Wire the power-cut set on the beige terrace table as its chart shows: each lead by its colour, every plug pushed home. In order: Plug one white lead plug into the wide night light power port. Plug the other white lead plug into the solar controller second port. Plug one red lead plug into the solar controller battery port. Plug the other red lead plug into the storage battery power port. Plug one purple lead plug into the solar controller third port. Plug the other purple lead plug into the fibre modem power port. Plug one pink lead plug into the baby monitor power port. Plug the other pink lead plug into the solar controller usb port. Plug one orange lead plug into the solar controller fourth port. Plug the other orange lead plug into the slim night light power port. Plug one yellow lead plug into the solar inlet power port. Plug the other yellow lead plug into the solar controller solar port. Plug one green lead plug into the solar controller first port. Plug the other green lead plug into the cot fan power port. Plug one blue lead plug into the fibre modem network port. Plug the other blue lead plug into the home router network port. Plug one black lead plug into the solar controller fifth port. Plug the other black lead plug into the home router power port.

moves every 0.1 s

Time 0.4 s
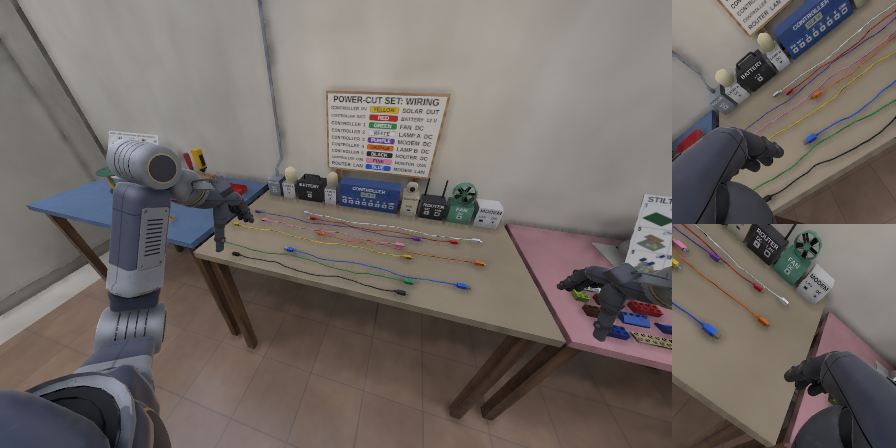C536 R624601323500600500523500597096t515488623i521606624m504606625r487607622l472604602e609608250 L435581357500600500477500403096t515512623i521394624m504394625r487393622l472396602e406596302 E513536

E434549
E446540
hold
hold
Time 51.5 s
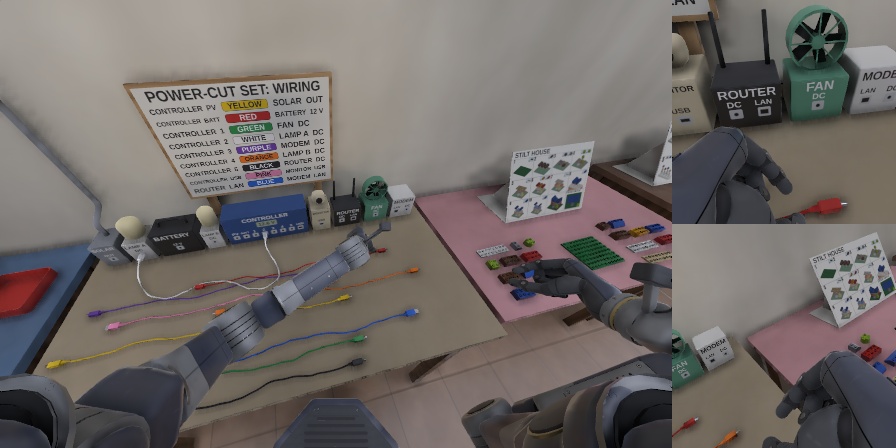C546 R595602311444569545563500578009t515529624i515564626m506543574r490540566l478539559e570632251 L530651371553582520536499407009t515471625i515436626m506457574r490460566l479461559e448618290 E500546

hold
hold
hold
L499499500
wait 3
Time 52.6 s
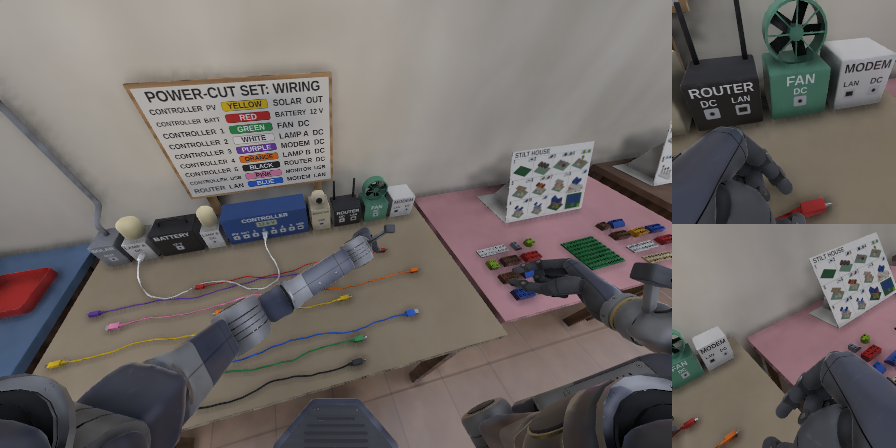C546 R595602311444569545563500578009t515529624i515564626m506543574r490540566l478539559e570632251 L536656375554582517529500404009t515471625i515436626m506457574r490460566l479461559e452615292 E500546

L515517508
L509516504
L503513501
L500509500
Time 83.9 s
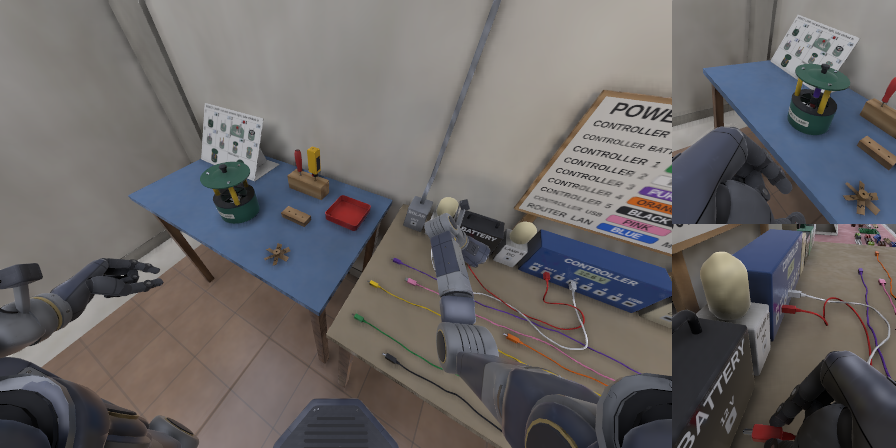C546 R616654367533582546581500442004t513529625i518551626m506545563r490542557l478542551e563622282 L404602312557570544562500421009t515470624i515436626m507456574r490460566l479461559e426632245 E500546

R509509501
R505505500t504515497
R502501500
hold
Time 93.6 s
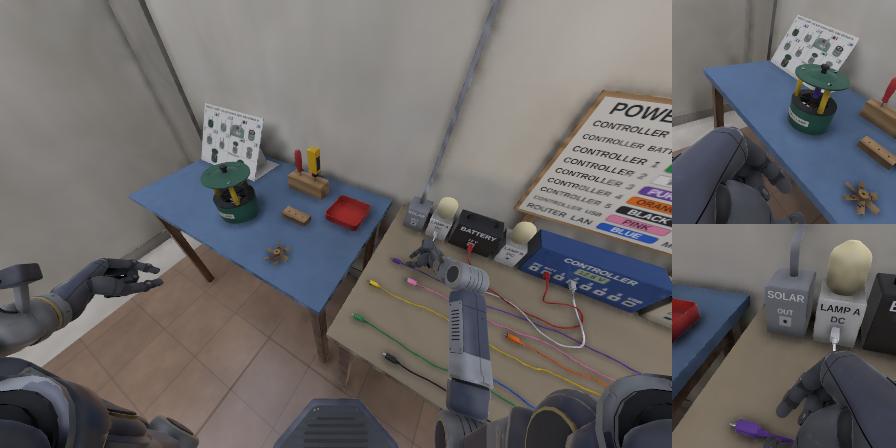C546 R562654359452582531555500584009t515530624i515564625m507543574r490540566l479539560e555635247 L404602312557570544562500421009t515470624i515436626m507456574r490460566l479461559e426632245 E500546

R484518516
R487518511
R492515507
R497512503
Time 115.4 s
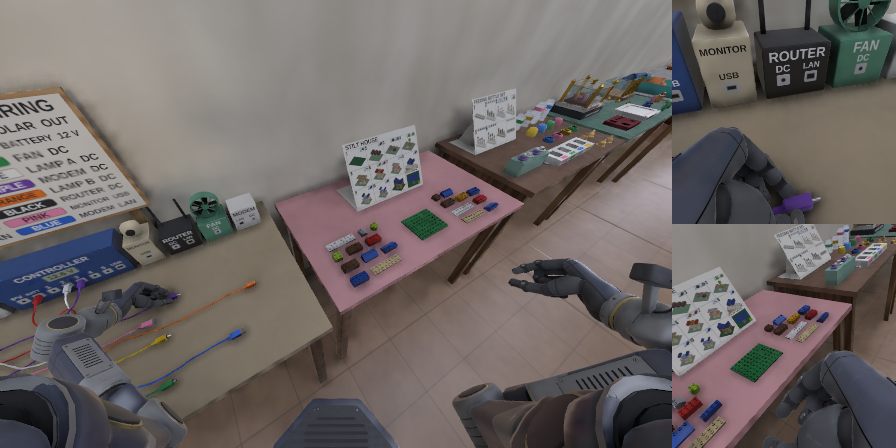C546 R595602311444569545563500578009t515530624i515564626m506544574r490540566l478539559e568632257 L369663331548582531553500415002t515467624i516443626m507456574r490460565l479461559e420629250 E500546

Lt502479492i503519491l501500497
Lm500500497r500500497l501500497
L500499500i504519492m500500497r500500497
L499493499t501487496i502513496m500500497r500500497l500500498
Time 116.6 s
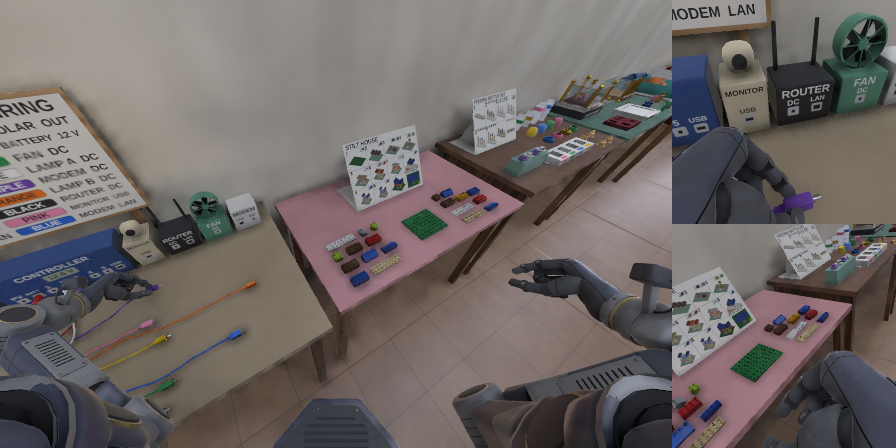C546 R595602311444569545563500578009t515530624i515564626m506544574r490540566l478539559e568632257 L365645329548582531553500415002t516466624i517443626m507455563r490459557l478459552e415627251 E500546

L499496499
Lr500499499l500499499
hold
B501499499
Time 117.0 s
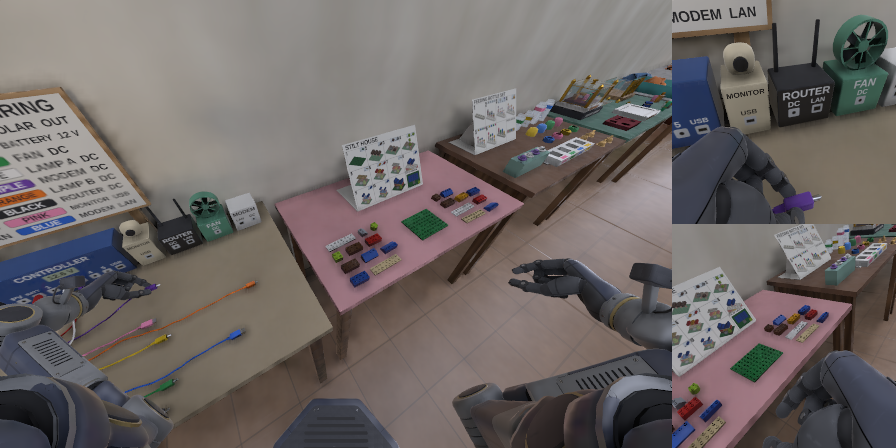C546 R595602311444569545563500578009t515530624i515564626m506544574r490540566l478539559e568632257 L364645329548582531553500415002t516466624i517443626m507455563r490458556l478458551e414627251 E500546

B505493491
L501500500 B514482476
B523469461
B529460451
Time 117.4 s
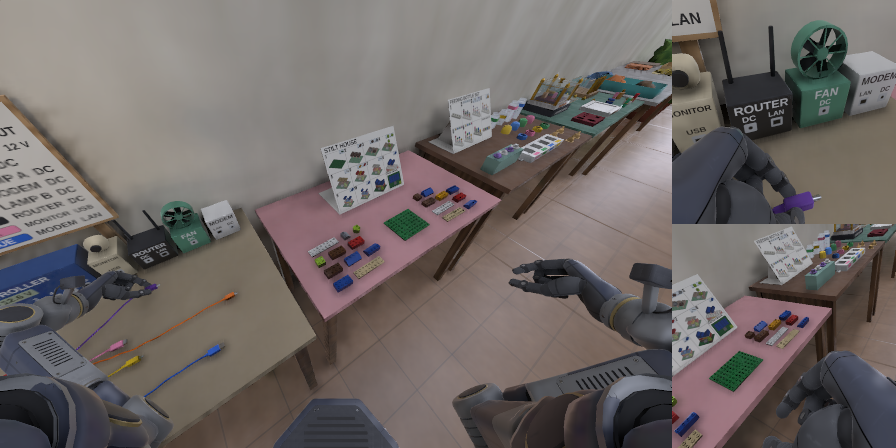C545 R596601311444570545563500578009t515530624i515564626m506544574r490540566l478539559e566632257 L365645329549582531553500415002t516466624i517443626m507455563r490458556l478458551e413627249 E500546

B532456446
B531458446
B527464453
B520473466
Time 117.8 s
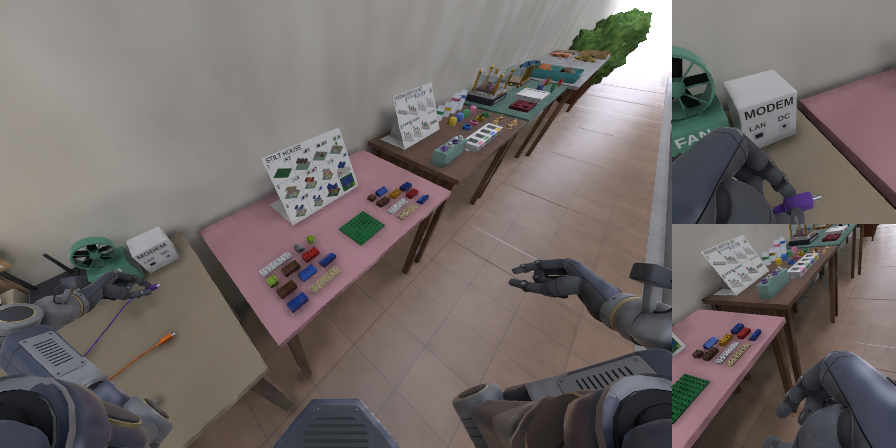C546 R595602311444569545563501578009t515530624i515564626m506544574r490540566l478539559e565632256 L364645328548582530553500415002t516466624i517443626m507455563r490458556l478458551e412627248 E500546

B511486482
hold
hold
hold
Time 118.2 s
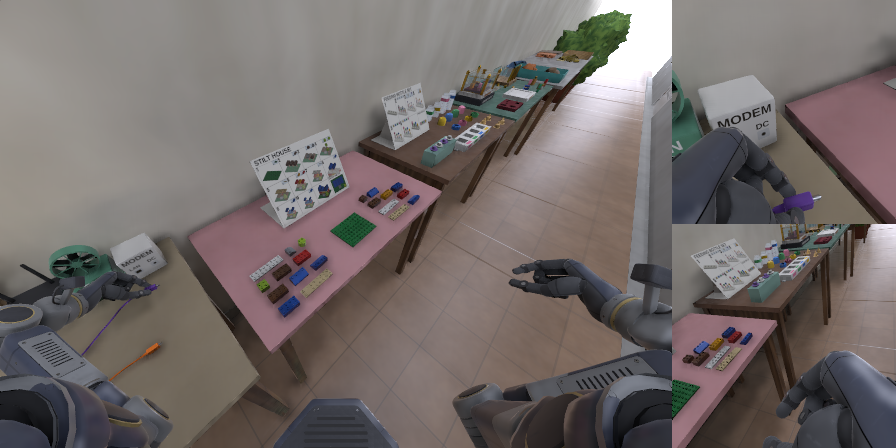C545 R595601311444569545563500578009t515530624i515564626m506544574r490540566l478539559e569632257 L365645329549582531553500415002t516466624i517443626m507455563r490458556l478458551e415627252 E500546

hold
hold
hold
hold
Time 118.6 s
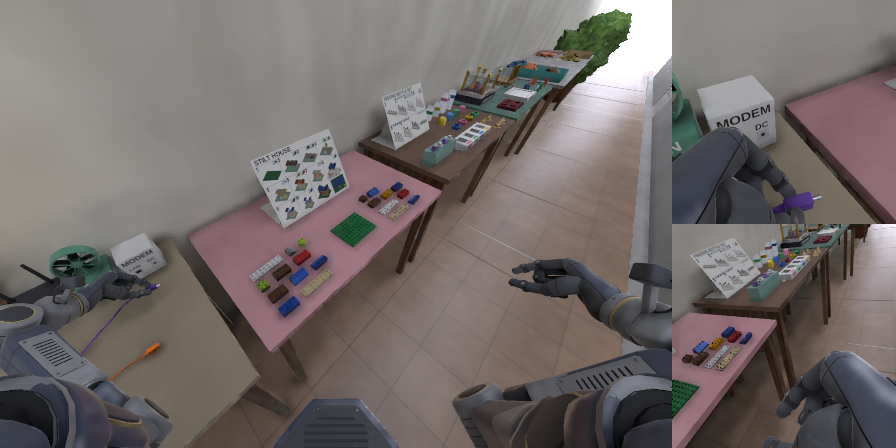C546 R595602311444569545563500578009t515530624i515564626m506544574r490540566l478539559e568632256 L364645329548582531553500415002t516466624i517443626m507455563r490458556l478458551e414627251 E500546

hold
hold
hold
L501498501500497500500
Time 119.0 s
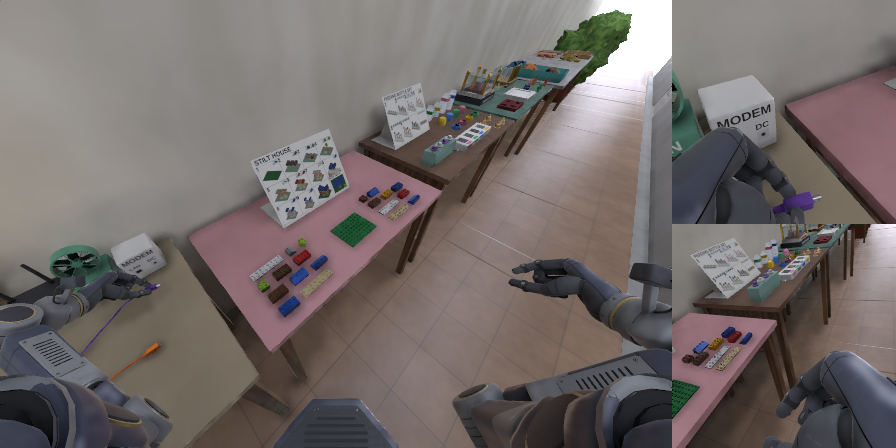C546 R595602311444569545563500578009t515530624i515564626m506544574r490540566l478539559e568632256 L365645329548582531554500416002t516466624i517443626m507455563r490458556l478458551e414627251 E500546

L501496502500493500500t501491498i501508497r500499500
L501496504500489500500
L501497505500486500500
L502498505500483500500t500492498
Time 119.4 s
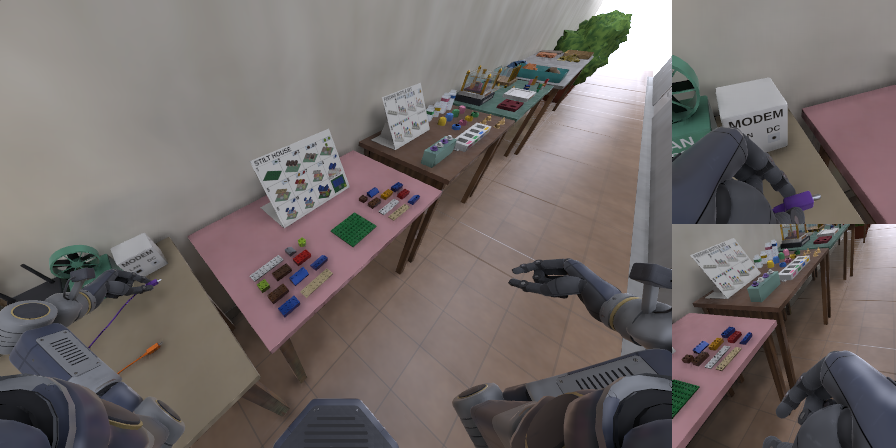C546 R595602311444569545563500578009t515530624i515564626m506544574r490540566l478539559e568632257 L365643331542582539568500427002t516466624i517443626m507455563r490457556l478458551e419629251 E500546

L502499505500481500500l500500501
L501499506500481500500
L501500507500481500500
L501500507500481501500
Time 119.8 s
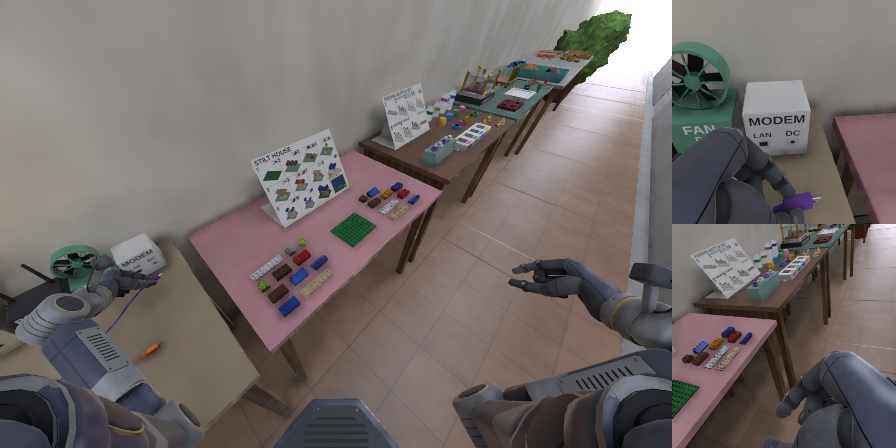C546 R595602311444569545563500578009t515530624i515564626m506544574r490540566l478539559e568632257 L365643335529582549586500449002t516466624i517443626m507455563r490457556l478458551e427632250 E500546

L501500507500481501500
L501501507500481500500
L501502507500481500500
L500501507500481500500
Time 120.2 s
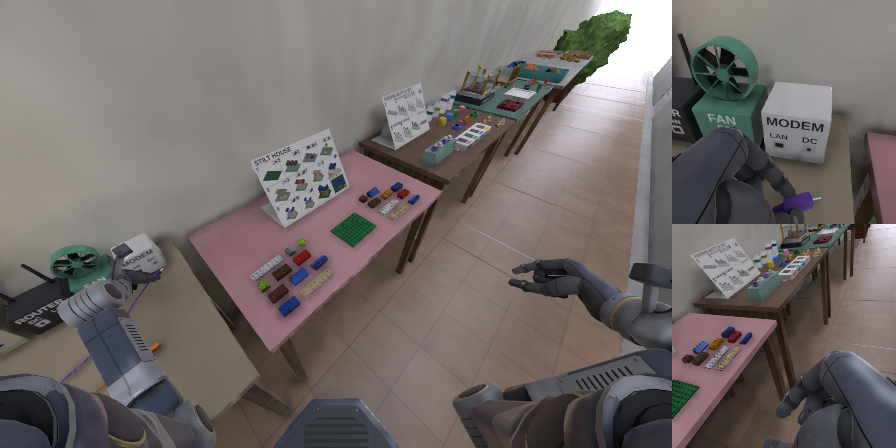C546 R595602311444569545563500578009t515530624i515564626m506544574r490540566l478539559e568632257 L364644338513582555597500476002t516466624i517443626m507455563r490457556l478458551e432633250 E500546

L500501507500481500500
L500502507500481500500
L500502507500481500500
L499502507500481500500
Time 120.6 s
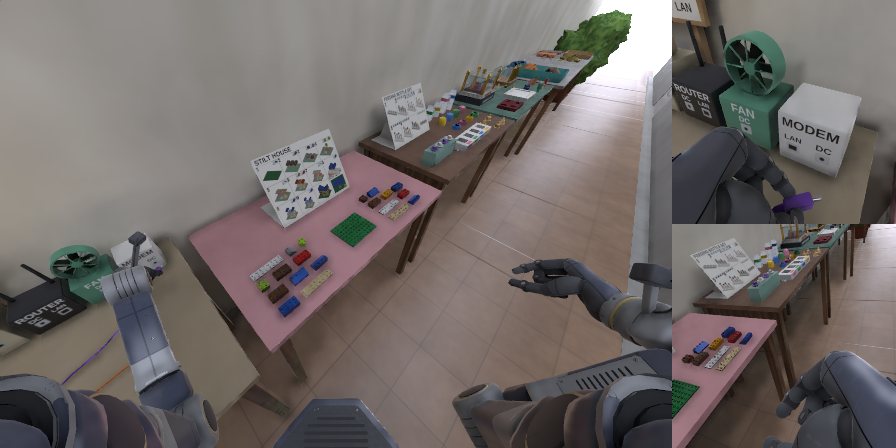C546 R595602311444569545563500578009t515530624i515564626m506544574r490540566l478539559e568632257 L364644341497582557600500504002t516466624i517443626m507455563r490457556l478458551e433633252 E500546

L499502507501481500500t502492498i500508498m500500501
L499503507501480500500
L498503506500480500500
L498503507500481500500
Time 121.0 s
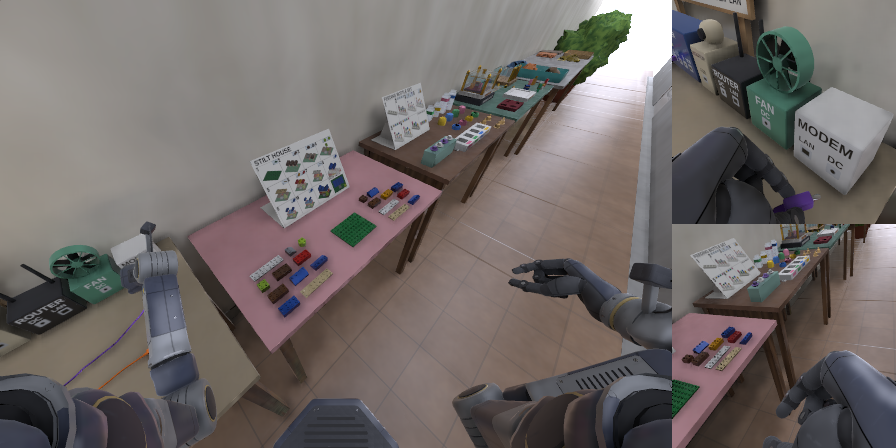C546 R595602311444569545563500578009t515530624i515564626m506544574r490540566l478539559e568632257 L362646344481582554594500533002t516466624i516442626m507455564r490457556l478458551e431631258 E500546

L498504507500481500500e488492519
L497505507500481500500
L495505506500481500500t501491497i502509497
L496505507500481499500t500492497i501508497
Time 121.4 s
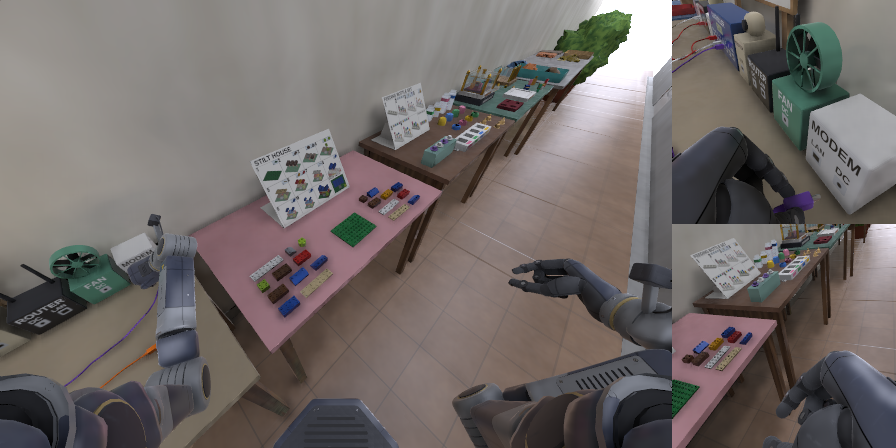C546 R595602311444569545563500578009t515530624i515564626m506544574r490540566l478539559e568632256 L360648347466582546581500558002t516466624i516443626m507455564r490457556l478458551e427628267 E500546

L496506507500481499500
L495507506500484500500
L494508505500487500500t501492498
L493509504500492500500
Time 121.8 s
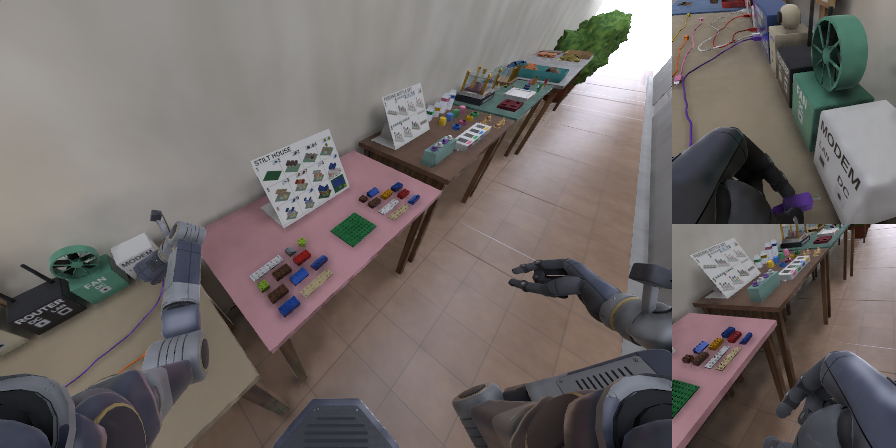C546 R595602311444569545563500578009t515530624i515564626m506544574r490540566l478539559e568632256 L357652350457582538566500575002t516466624i516443626m507455564r490457556l478458551e424622278 E500546

L492511504500496500500
L492511503
L493509502
hold
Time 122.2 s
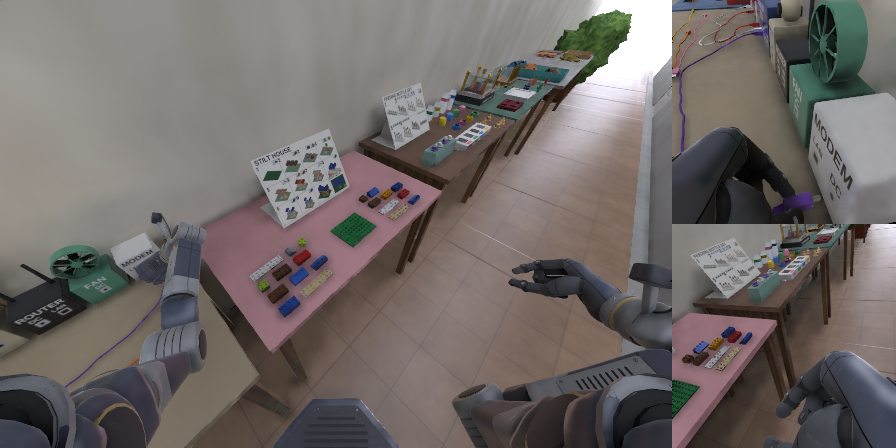C546 R595602311444569545563500578009t515530624i515564626m506544574r490540566l478539559e568632256 L354656352456582537564500577002t516466624i516443626m507455564r490457556l478458551e423619281 E500546

L499501499
hold
hold
L498500502500501499500
L496499504499502499500
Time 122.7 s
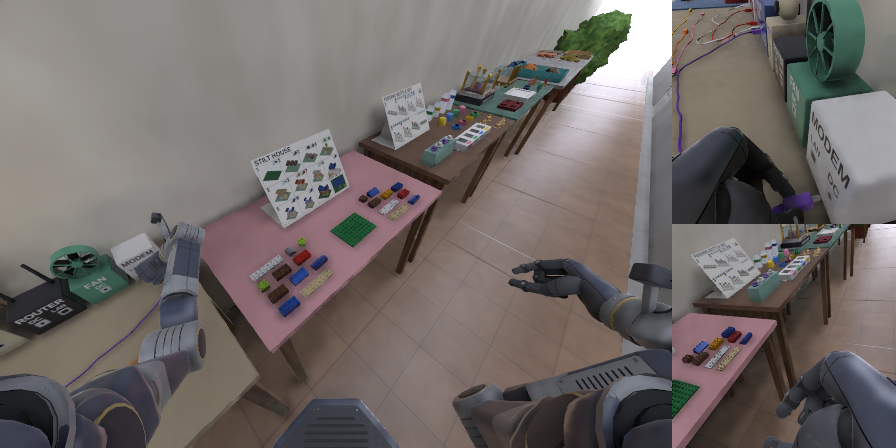C546 R595602311444569545563500578009t515530624i515564626m506544574r490540566l478539559e568632256 L354656352457582537565500576002t516466624i516443626m507455564r490457556l478458551e423619282 E500546

L496499504
L497499504
L497499503
L497499502
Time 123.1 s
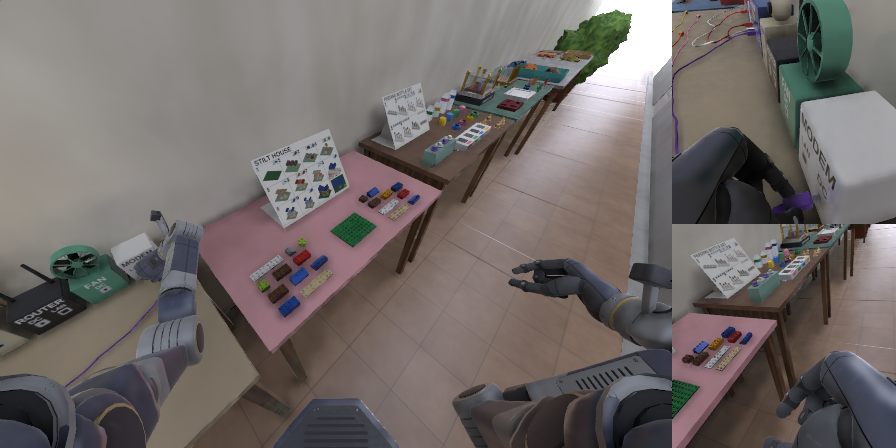C546 R595602311444569545563500578009t515530624i515564626m506544574r490540566l478539559e568632256 L352656354457583537566501575002t516466624i516442626m507455564r490457556l478458551e421617284 E500546

hold
L499499501
Lt502491498i502510497
Lt502489497i502512496m500500499
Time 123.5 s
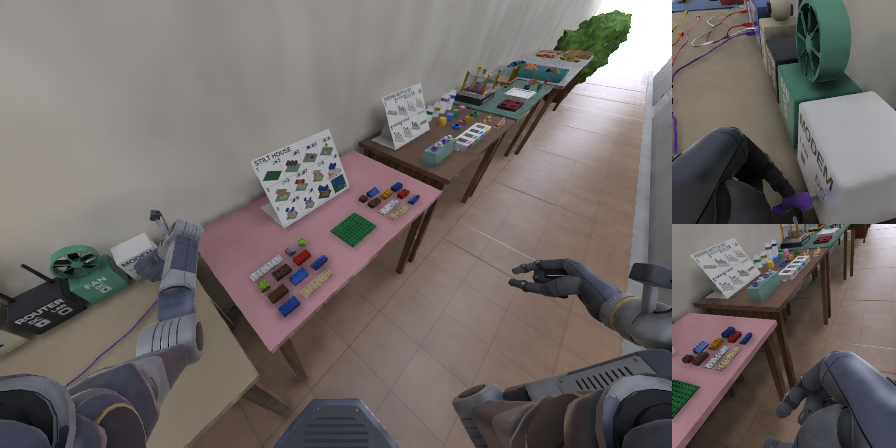C546 R595602311444569545563500578009t515530624i515564626m506544574r490540566l478539559e568632256 L352656354457583537566500575002t515466624i516442626m507455564r490457556l478458551e421617284 E500546

L499500500t503485495i503516494
L498500501500498500500t503478491i504523490
L498500502500496500500t504474489i505526487
L497500504500495500500i505527487
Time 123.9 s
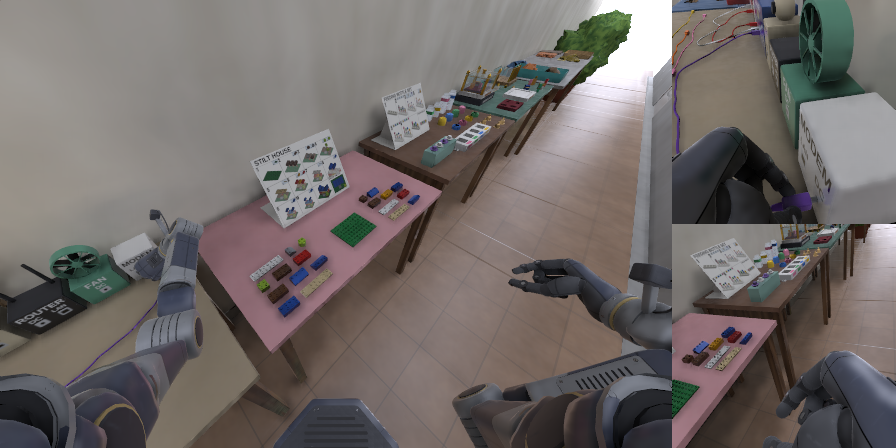C546 R595602311444569545563500578009t515530624i515564626m506544574r490540566l478539559e568632257 L351656355456583535563501578000t514464624i516443626m507455563r490457556l478458551e421615286 E500546

L496500505501495500500t505476490
L496499506501495500500l501500499
L496499506500495500500
L496500507500496500500
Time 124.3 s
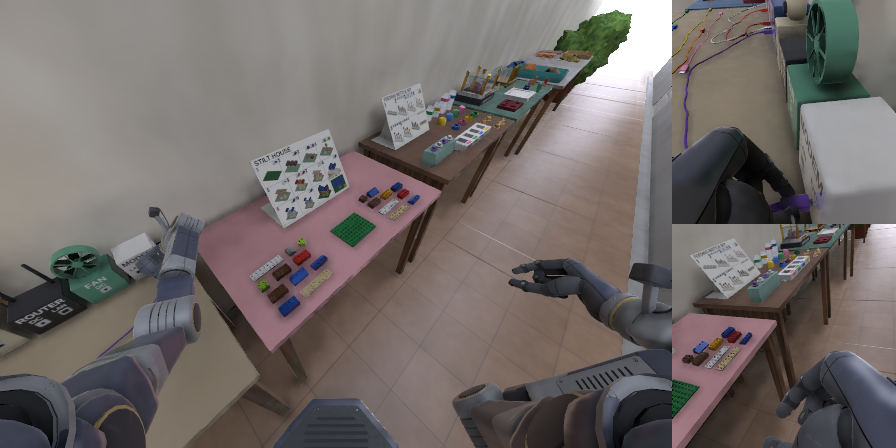C546 R595602311444569545563500578009t515530624i515564626m506544574r490540566l478539559e567632257 L350656356454583531556501583000t513464623i516443626m507455563r490457556l478458551e420610291 E500546

L496500506501497500500
hold
hold
Lt508476490i505526488
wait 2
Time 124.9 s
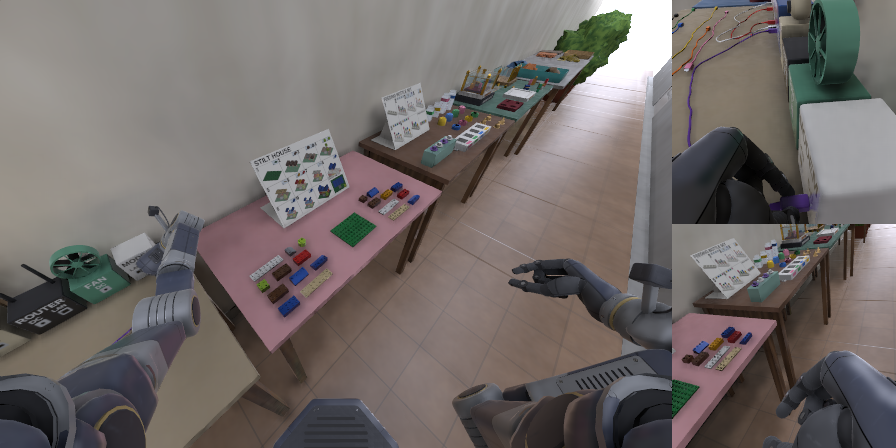C546 R595602311444569545563500578009t515530624i515564626m506544574r490540566l478539559e567632257 L350656357453583530554500584000t513464623i516442626m507455563r490457556l478458551e419608294 E500546

L498501502500504500500
L499501499501508500500t509476490
L500500497501510501500
L500500496500509501500
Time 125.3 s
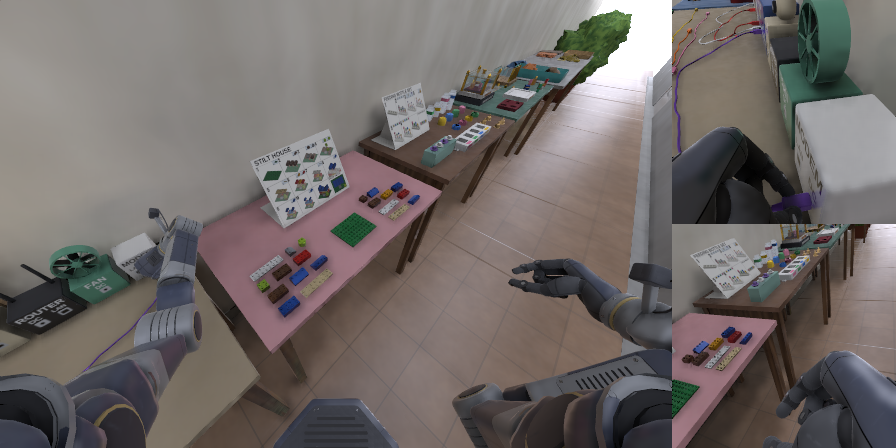C546 R595602311444569545563500578009t515530624i515564626m506544574r490540566l478539559e568632256 L351656356456583535563500578000t515464624i516443626m507455563r490457556l478458551e420613288 E500546

L501500497500506500500
Lt505482493i503519492
Lt504490497i502512496
hold
Lt504486495i503515494
Lt503489496i502513495
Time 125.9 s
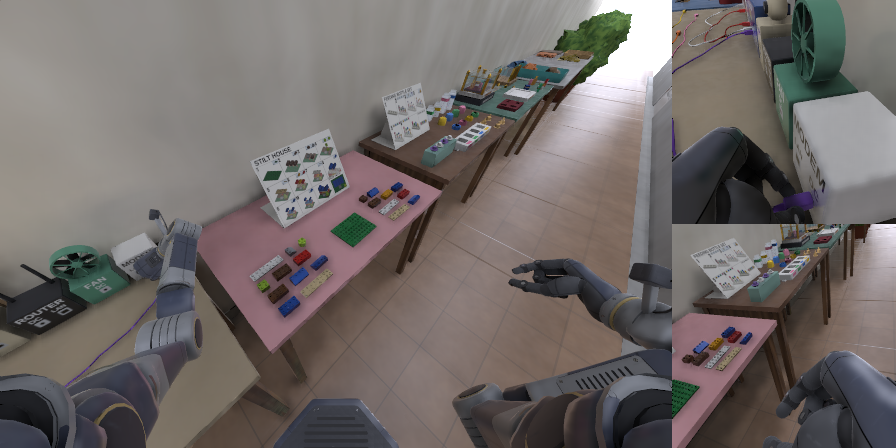C546 R595602311444569545563500578009t515530624i515564626m506544574r490540566l478539559e568632256 L351656355458583537566500575002t517466624i517443626m507455563r490457556l478458551e421616285 E500546

L500499498
hold
L501499498t502488496i501512496
hold
Lt502486496i502513496
Lt503484495i503516494
Lt501492497i501508497
Lt500500499i499500500
Lt500502500i499498500
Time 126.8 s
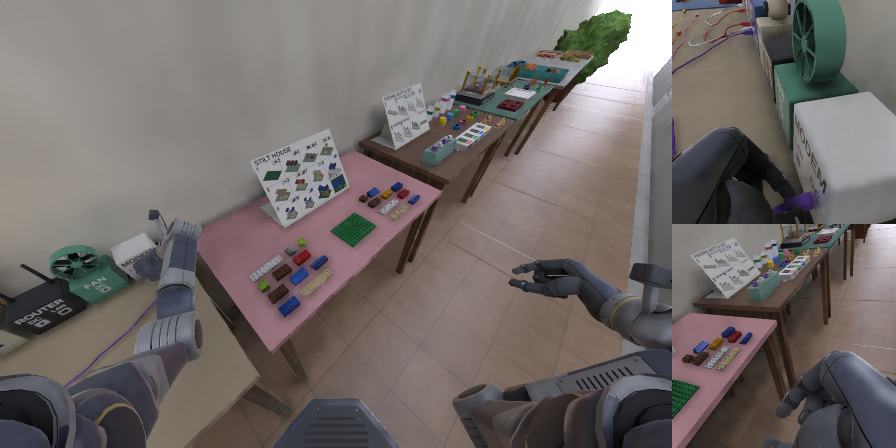C546 R595602311444569545563500578009t515530624i515564626m506544574r490540566l478539559e568632256 L351656355458583537566500575004t517467624i516442626m507455563r490457556l478458551e421616285 E500546

Lt500503500i500497500
Lt500503500i500496499
Lt499506500i499492499m500500502r500501502l500501501
Lt499503500m500503504r500500504l501502505
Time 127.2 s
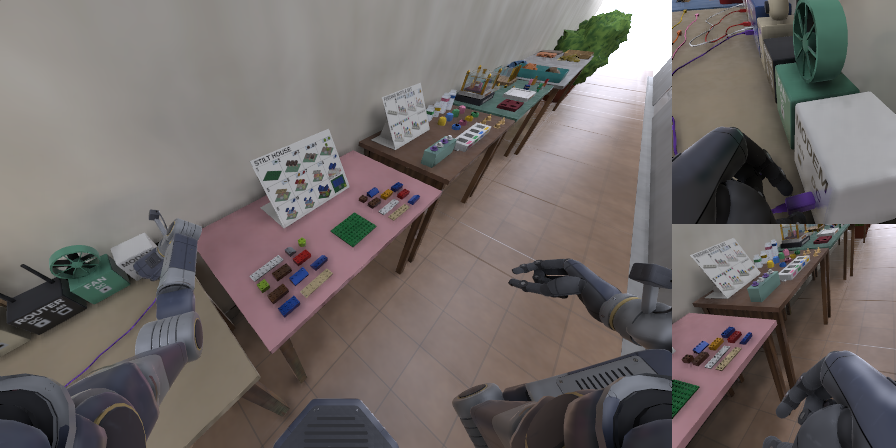C546 R595602311444569545563500578009t515530624i515564626m506544574r490540566l478539559e568632256 L351656355458583537566500575011t517472624i515436625m507455564r490458557l478459551e421616285 E500546

Li499496500m499500505r500501504l500502504
L502493496t499500500m500502506r500502506l501502504
L506483491m499500507r500502505l500501504
L510476485500502500500r500501504
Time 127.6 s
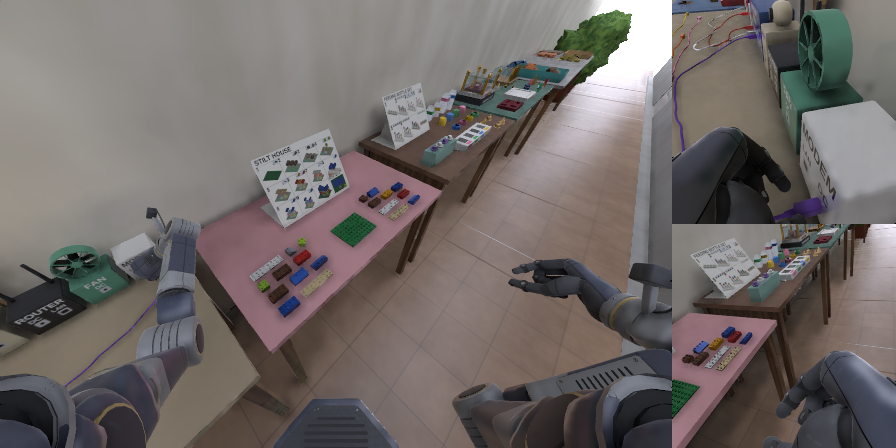C546 R595602311444569545563500578009t515530624i515564626m506544574r490540566l478539559e568632256 L353652353458583537566500575012t516473624i515433625m506458571r490460564l479461557e422617283 E500546

L514473478500506500500m500499504l500500503
L515477475499510499500r500500502
L513483476498515499500
L511488479498518499500
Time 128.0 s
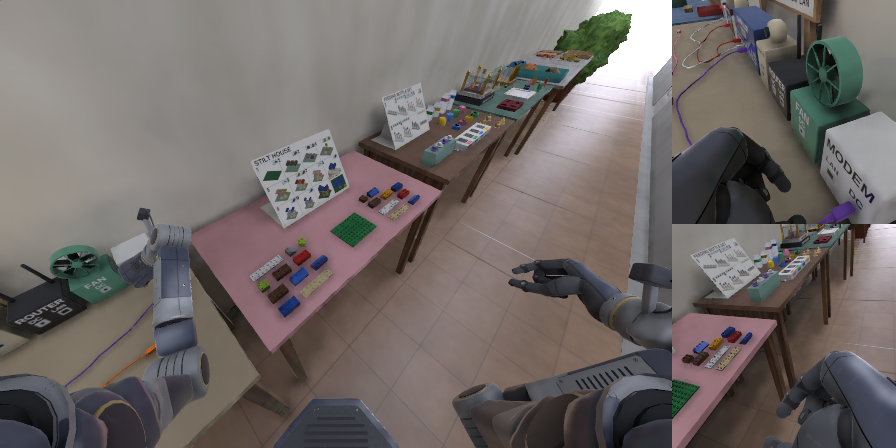C546 R595602311444569545563500578009t515530624i515564626m506544574r490540566l478539559e568632256 L359643343466584542579500562012t516473624i515434625m507457574r490460566l479461559e425626272 E500546

L510491480498518499500
L509493480498518499500
L508494481498518499500
L508495482498518499500
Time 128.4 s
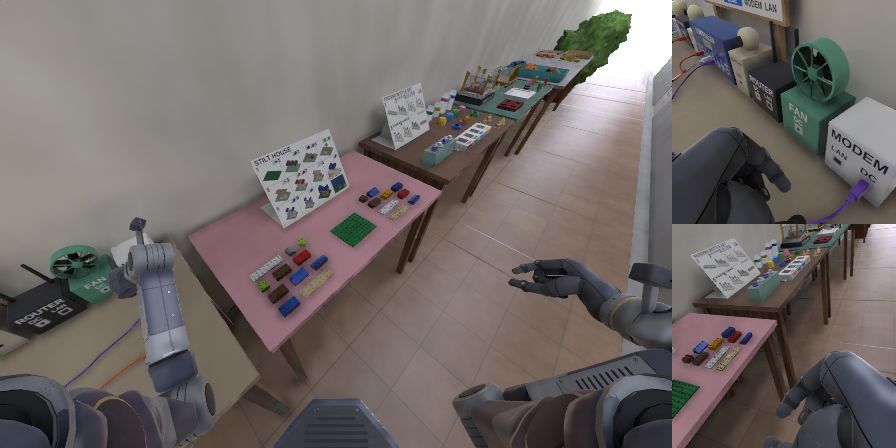C546 R595602311444569545563500578009t515530624i515564626m506544574r490540566l478539559e568632257 L363640335480586547592500538012t516473624i515434625m507457574r490460566l479461559e430631260 E500546

L508496483498518499500
L508497483498518499500
L507498483498518499500
L507499483498518500500
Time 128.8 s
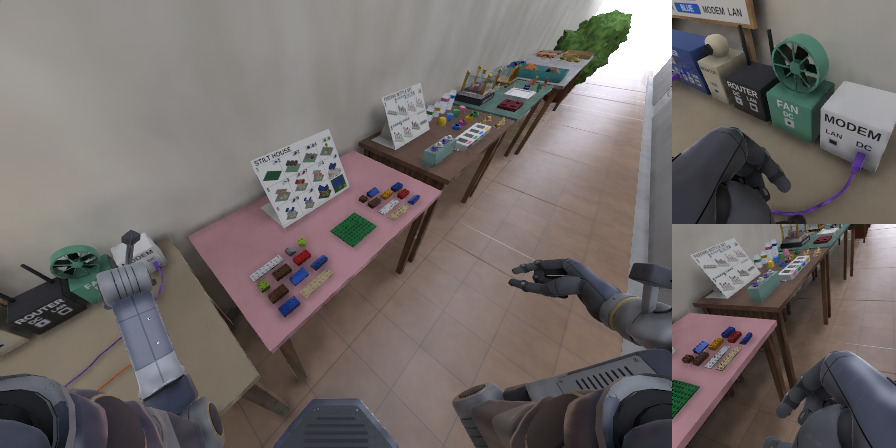C546 R595602311444569545563500578009t515530624i515564626m506544574r490540566l478539559e568632257 L367639328494588548599500512012t516473624i515434625m507457574r490460566l479461559e436633251 E500546

L507499484498518500500
L507499485498518500500
L507499485498518500500
L507500485497518500500
